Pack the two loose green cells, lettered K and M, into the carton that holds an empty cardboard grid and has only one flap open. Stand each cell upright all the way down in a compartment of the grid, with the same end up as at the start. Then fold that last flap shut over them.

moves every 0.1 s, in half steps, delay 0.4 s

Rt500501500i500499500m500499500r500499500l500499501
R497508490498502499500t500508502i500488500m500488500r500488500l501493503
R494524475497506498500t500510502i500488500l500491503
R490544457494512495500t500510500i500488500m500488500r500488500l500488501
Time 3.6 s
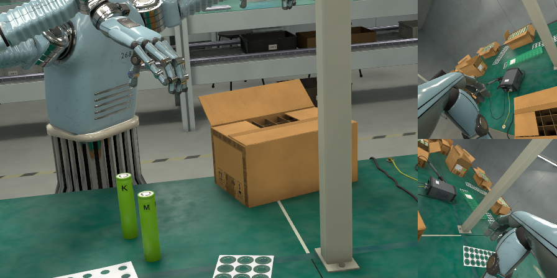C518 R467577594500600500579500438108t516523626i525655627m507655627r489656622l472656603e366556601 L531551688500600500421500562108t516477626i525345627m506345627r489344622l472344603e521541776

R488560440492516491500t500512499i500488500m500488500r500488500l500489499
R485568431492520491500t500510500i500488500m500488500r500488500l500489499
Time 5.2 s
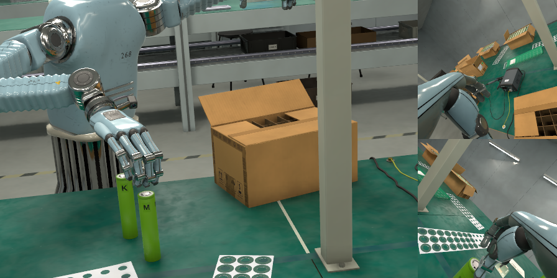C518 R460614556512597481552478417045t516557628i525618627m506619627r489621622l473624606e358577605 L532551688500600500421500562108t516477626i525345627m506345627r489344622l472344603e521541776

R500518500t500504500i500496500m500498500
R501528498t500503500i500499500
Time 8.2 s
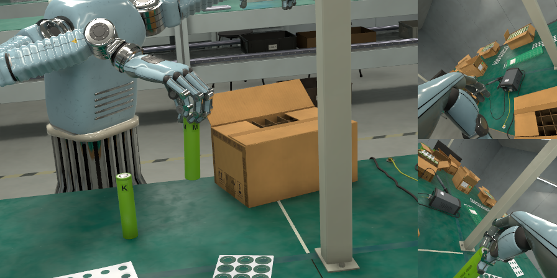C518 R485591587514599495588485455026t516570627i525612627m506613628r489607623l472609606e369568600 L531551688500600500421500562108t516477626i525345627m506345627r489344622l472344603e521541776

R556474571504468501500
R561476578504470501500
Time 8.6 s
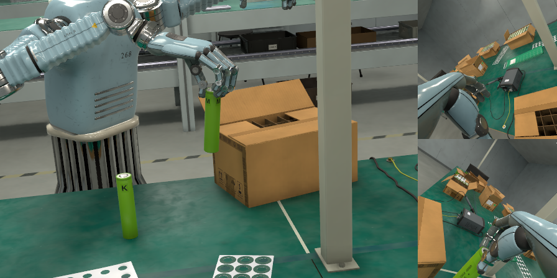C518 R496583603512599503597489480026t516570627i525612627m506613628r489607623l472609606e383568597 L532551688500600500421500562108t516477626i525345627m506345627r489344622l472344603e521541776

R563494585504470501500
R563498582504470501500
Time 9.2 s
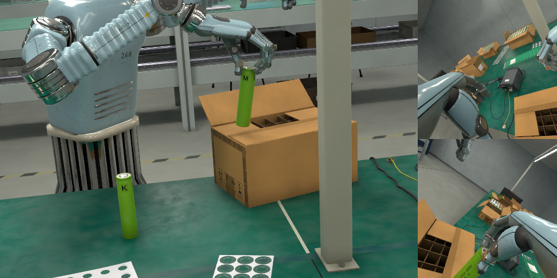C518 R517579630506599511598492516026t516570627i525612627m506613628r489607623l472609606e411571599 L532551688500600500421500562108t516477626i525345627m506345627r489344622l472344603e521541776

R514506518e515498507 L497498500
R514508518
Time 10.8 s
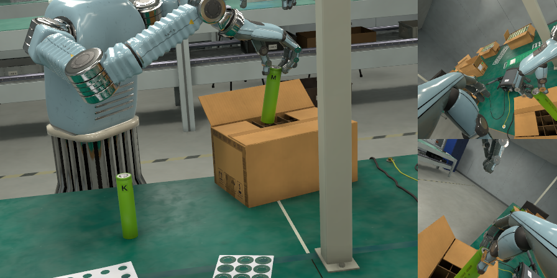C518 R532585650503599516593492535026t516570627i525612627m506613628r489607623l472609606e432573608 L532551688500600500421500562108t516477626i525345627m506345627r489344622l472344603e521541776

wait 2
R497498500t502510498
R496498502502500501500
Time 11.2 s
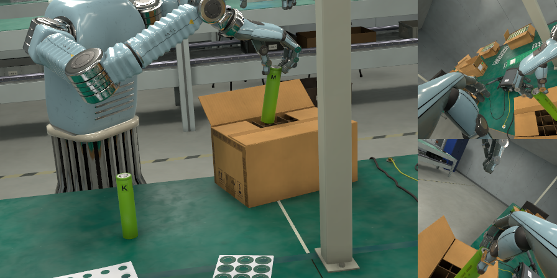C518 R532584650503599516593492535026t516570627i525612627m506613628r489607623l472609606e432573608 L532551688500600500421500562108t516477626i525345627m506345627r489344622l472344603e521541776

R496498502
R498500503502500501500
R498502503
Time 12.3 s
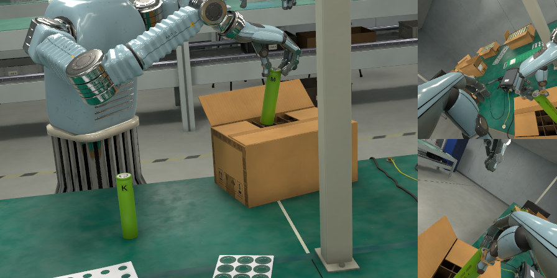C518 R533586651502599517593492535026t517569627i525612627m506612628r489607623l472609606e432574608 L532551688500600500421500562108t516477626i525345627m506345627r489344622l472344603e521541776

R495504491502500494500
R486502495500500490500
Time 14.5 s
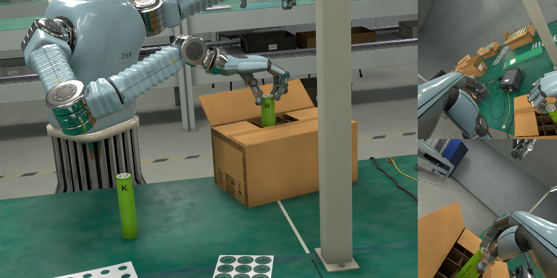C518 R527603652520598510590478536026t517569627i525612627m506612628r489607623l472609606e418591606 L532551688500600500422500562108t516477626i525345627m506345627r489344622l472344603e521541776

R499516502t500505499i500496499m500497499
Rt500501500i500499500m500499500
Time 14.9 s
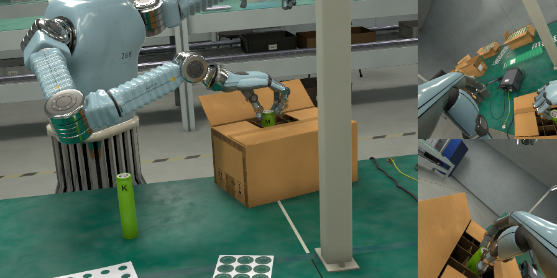C518 R527613652520598510591478536026t517569627i525612627m506612628r489607623l472609606e417596608 L532551688500600500422500562108t516477626i525345627m506345627r489344622l472344603e521541776

Ri500504500m500504500r500505500l500505500
Rt500496500i500501500m500501500r500508500l500508500
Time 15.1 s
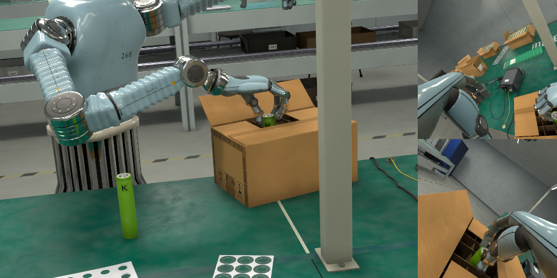C518 R527616652520598510591478536027t517569627i525612627m506612628r489607623l472609606e416597608 L532551688500600500421500562108t516477626i525345627m506345627r489344622l472344603e521541776

hold
hold
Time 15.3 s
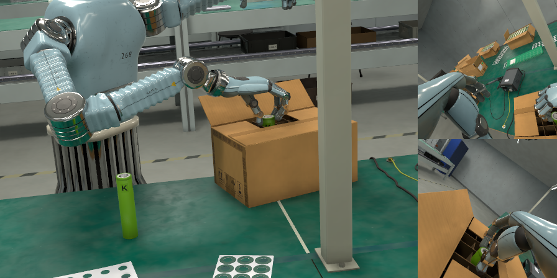C518 R527616652520598510591478536029t516567627i525613628m506613628r489607623l472609606e416597608 L532551688500600500421500562108t516477626i525345627m506345627r489344622l472344603e521541776

Rr500501500
hold
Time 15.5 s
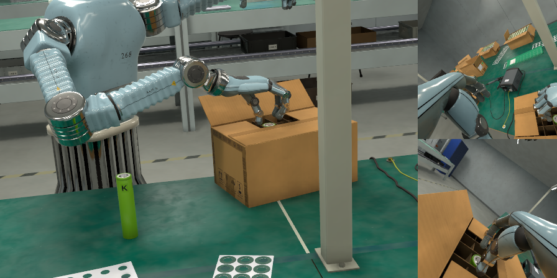C518 R527615652520597510591478536034t516566626i525616628m506616628r489611623l472613606e416597608 L532551688500600500421500562108t516477626i525345627m506345627r489344622l472344603e521541776

hold
R496480499t500494501i500505500m500505500r500504500l500505500
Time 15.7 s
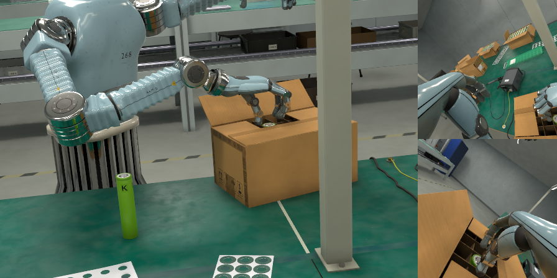C518 R527615652520598510591478536035t517565627i525616628m506616628r489616623l472618606e416597608 L532551688500600500421500562108t516477626i525345627m506345627r489344622l472344603e521541776

R491460493
R473450476500502500500
R451454459e451466472
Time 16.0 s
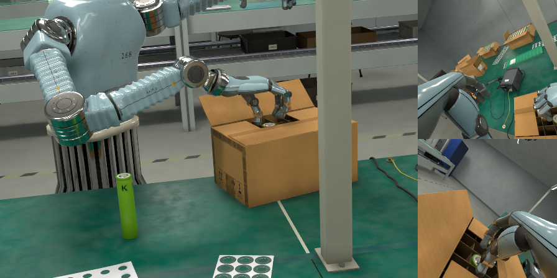C518 R527615652520598510591478536035t516564627i525616628m506616628r489617623l472619606e416597608 L532551688500600500421500562108t516477626i525345627m506345627r489344622l472344603e521541776

R435474447500504500500r500501500e426472471
R427494438500504500500
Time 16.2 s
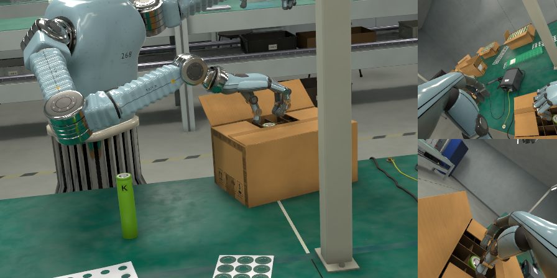C518 R527612652520597510591478536041t516561627i525618628m506618628r489619623l472622606e416596608 L532551688500600500421500562108t516477626i525345627m506345627r489344622l472344603e521541776

R425504437500504500500
R425504437500504500500
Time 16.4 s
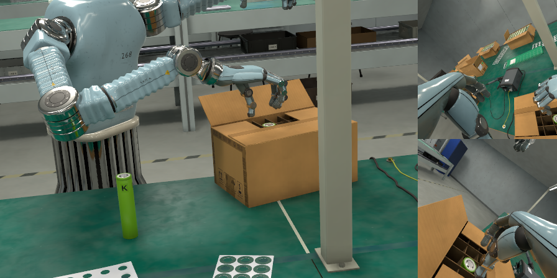C518 R523607649520597510591478535046t516558628i525620628m506620628r489620623l472624606e414593605 L532551688500600500421500562108t516477626i525345627m506345627r489344622l472344603e521541776

R423504436502504501500
R423506436500504503500
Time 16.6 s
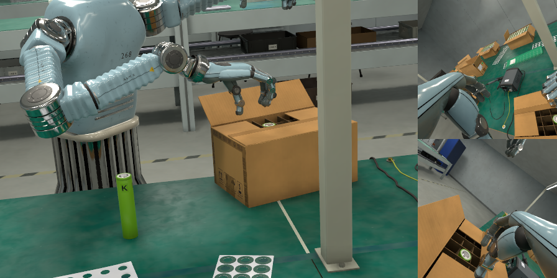C518 R515605642521597509591477534046t516558628i525620628m506621628r489621623l472624606e406589602 L531551688500600500422500562108t516477626i525345627m506345627r489344622l472344603e521541776

R426506435499504502500
R425506434499504502500
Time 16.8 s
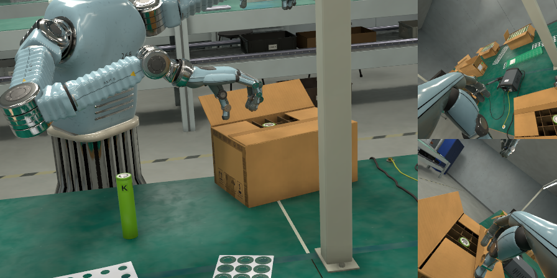C518 R507605635522597508592477532046t516558628i525620628m506621628r489621623l472624606e396588600 L532551688500600500422500562108t516477626i525345627m506345627r489344622l472344603e521541776

R423506436500506503500
R423506436500506503500
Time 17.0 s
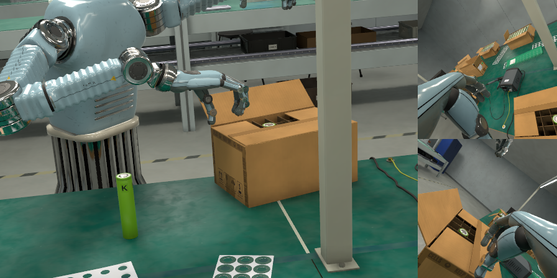C518 R498605628522597508592477531046t516558628i525620628m506621628r489621623l472624606e385586600 L531551688500600500422500562108t516477626i525345627m506345627r489344622l472344603e521541776

R425506434499504502500
R425506434500504500500
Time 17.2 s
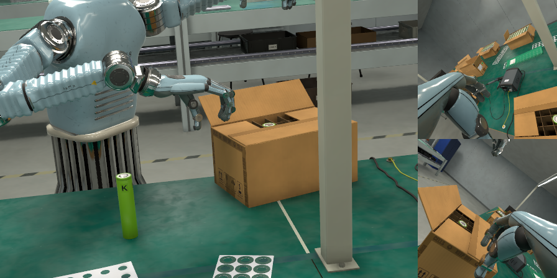C518 R490606620522597507593477529046t516558628i525620628m506621628r489621623l472624606e375583601 L532551688500600500422500562108t516477626i525345627m506345627r489344622l472344603e521541776

R425506434500504500500
R423508436500504503500
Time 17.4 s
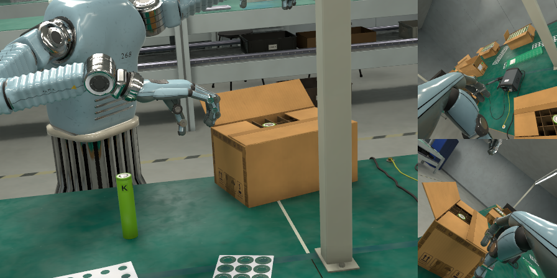C518 R482606613522597507594477527046t516558628i525620628m506621628r489621623l472624606e366581603 L531551688500600500422500562108t516477626i525345627m506345627r489344622l472344603e521541776

R425506437500506503500e462498523
R428508439e466498521
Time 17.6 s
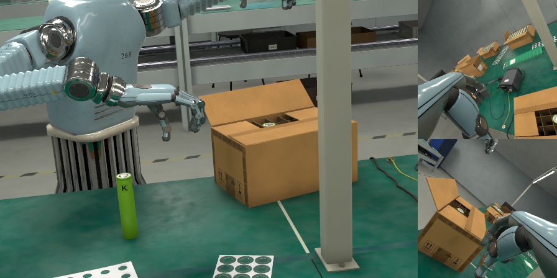C518 R473607606522597506594477526046t516558628i525620628m506621628r489621623l472624606e358579605 L531551688500600500422500562108t516477626i525345627m506345627r489344622l472344603e521541776

R434516444499504502500e477508517
R446524453
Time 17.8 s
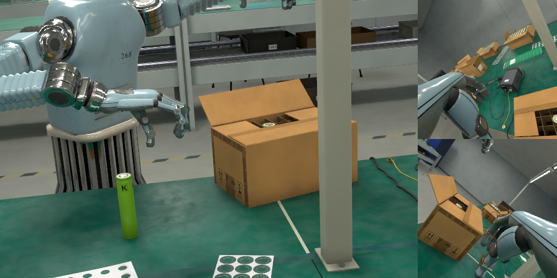C518 R465607599523597506594476524046t516558628i525620628m506621628r489621623l472624606e352580609 L531551688500600500422500562108t516477626i525345627m506345627r489344622l472344603e521541776

R460524467500502503500
R474522478500502503500
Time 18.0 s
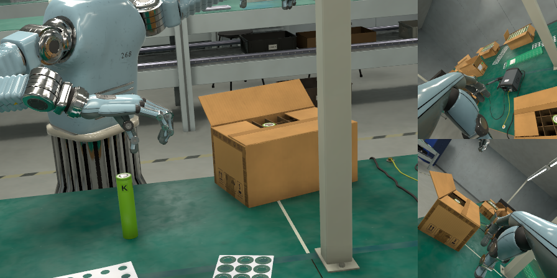C518 R457608592523597506595476522046t516558628i525620628m506621628r489621623l472624606e348580611 L531551688500600500422500562108t516477626i525345627m506345627r489344622l472344603e521541776

R487514487
hold
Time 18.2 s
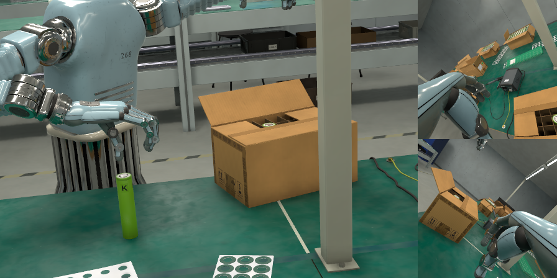C518 R450610586523597505595477521046t516558628i525620628m506621628r489621623l472624606e345581614 L531551688500600500422500562108t516477626i525345627m506345627r489344622l472344603e521541776

hold
hold
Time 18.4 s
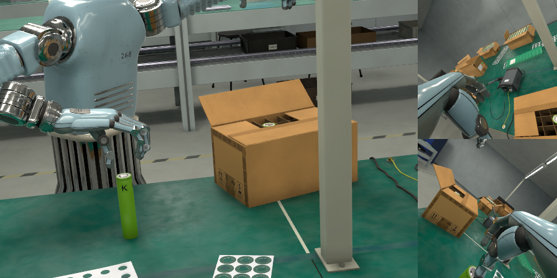C518 R446612583523597505595477521046t516558628i525620628m506621628r489621623l472624606e344583615 L531551688500600500422500562108t516477626i525345627m506345627r489344622l472344603e521541776

R500512500i500499500m500499500r500497500l500497500
R500524500t500503500i499497500
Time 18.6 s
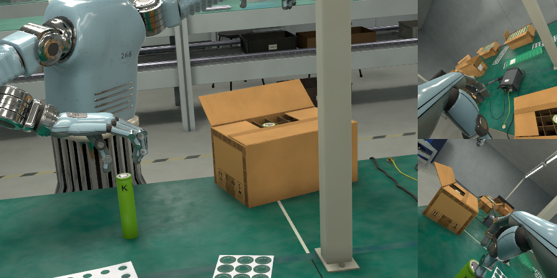C518 R445614582522597505595477520046t516558628i525620628m506621628r489621623l472624606e344584615 L531551688500600500421500562108t516477626i525345627m506345627r489344622l472344603e521541776

R500528500t500501500i500499500
R500528500t500504500i500497500m500498500r500496500l500496500
R500526500t500508499i500490500m500489500r500490500l500490500
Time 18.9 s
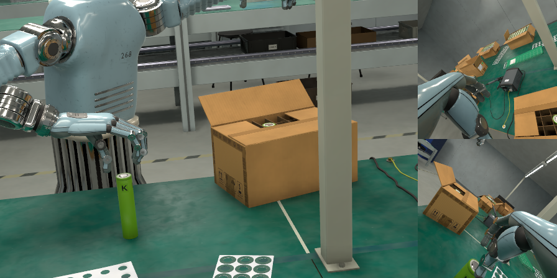C518 R445614582522597505595478520046t516558628i525620628m506621628r489621623l472624606e344584615 L531551688500600500421500562108t516477626i525345627m506345627r489344622l472344603e521541776

R499522502t500510501i500489500m500488500r500495500l500495500
R499512502t500508499i500495500m500495500r500495500l500495500
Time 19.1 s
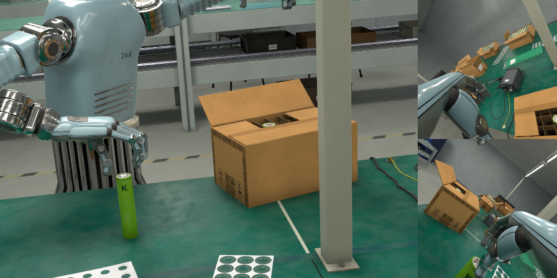C518 R445616582522597505595478520045t516559628i525619628m506620628r489619623l472622606e344586615 L531551688500600500421500562108t516477626i525345627m506345627r489344622l472344603e521541776

Rt500505500m500500499r500495500l500495500
Rt500508498i499497499m500498499
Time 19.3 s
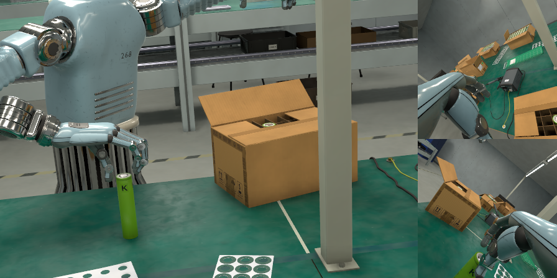C518 R445620582522597505595478520042t516560628i525618628m506619628r489617623l472620606e344588616 L531551688500600500421500562108t516477626i525345627m506345627r489344622l472344603e521541776

Rt501512498i499493499m500496499
Rt501512497i499492499m500495499
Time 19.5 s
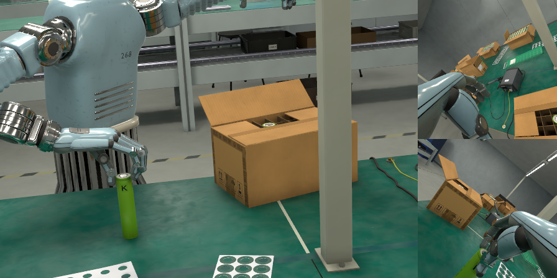C518 R445622582522597505595477520028t516566628i525611628m506611628r489611623l472614606e344589616 L531551688500600500421500562108t516477626i525345627m506345627r489344622l472344603e521541776

hold
Rm500494499
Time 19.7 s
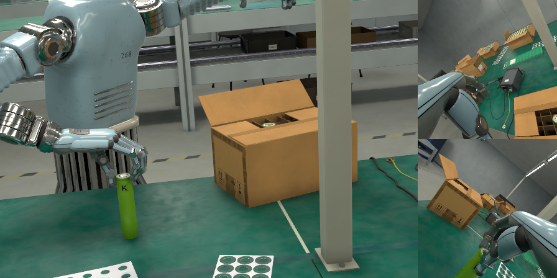C518 R445622582522597505595477520028t516567628i525611628m506612628r489610623l472613606e345589616 L531551688500600500421500562108t516477626i525345627m506345627r489344622l472344603e521541776

hold
R500502500 L500500500
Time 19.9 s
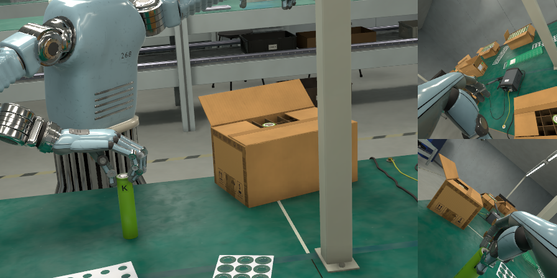C518 R445622582522597505595478520027t516569628i525612628m506613628r489606623l472609606e344589616 L531551688500600500422500562108t516477626i525345627m506345627r489344622l472344603e521541776

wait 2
R502480501
R505454504e495470494
R522430517500498500500e502454484
R543422533502496501500
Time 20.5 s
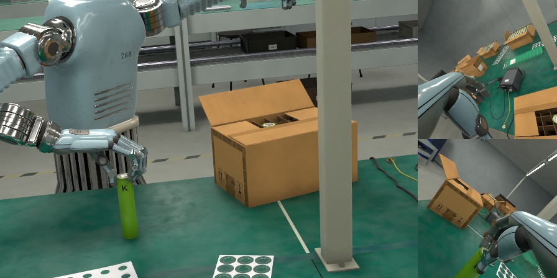C518 R445622582522597505595478520026t516570627i525612628m506613628r489606623l472609606e344589616 L531551688500600500421500562108t516477626i525345627m506345627r489344622l472344603e521541776

R560430547502492504500
R572442554502490504500
